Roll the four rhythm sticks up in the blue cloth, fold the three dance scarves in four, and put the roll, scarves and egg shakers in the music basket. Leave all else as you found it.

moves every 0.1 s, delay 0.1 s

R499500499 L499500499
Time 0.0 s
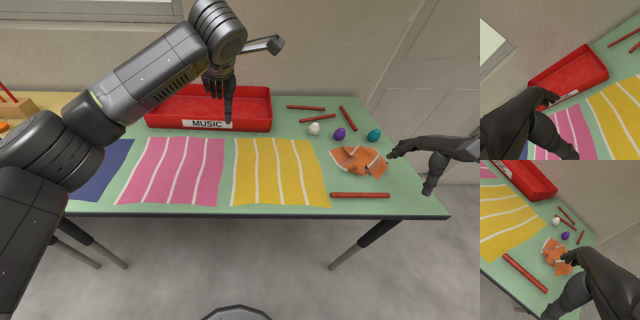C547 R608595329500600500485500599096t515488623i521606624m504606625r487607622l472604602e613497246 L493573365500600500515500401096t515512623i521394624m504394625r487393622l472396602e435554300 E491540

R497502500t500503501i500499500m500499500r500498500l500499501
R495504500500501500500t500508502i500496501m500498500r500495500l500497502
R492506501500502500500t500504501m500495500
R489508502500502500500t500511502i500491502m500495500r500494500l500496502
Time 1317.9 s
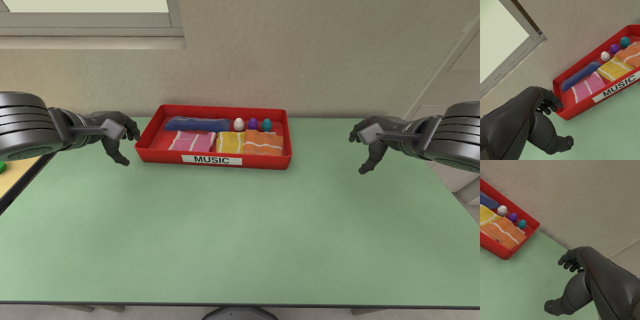C547 R571584332502598521509479597072t515503625i521590626m504590626r487591622l473589609e634545254 L434584335500598520500520402060t515491625i521416625m504416625r487415622l473412609e370539255 E500540

L498501495500500500500e499499495
hold
hold
hold
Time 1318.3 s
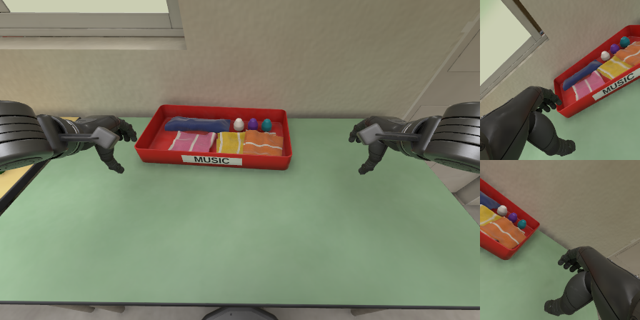C547 R571584332502598521509479597072t515503625i521590626m504590626r487591622l473589609e634545254 L434584332500598521500521402072t515497625i521410625m504410625r487409622l473409609e369541252 E500540

L500501499
hold
hold
hold
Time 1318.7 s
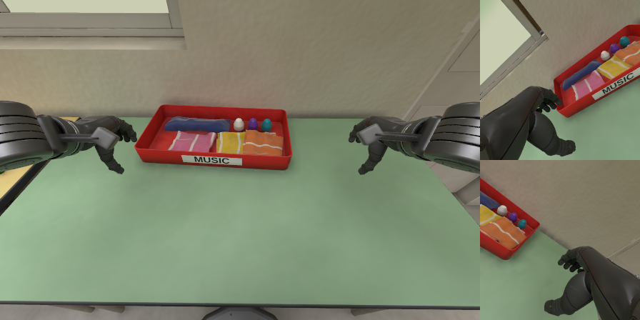C547 R571584332502598521509479597072t515503625i521590626m504590626r487591622l473589609e634545254 L434584332500598521500521402072t515497625i521410625m504410625r487409622l473409609e369541252 E500540

hold
hold
hold
hold
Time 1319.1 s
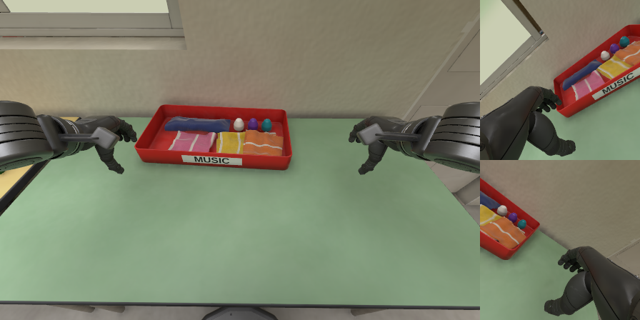C547 R571584332502598521509479597072t515503625i521590626m504590626r487591622l473589609e634545254 L434584332500598521500521402072t515497625i521410625m504410625r487409622l473409609e369541251 E500540

done
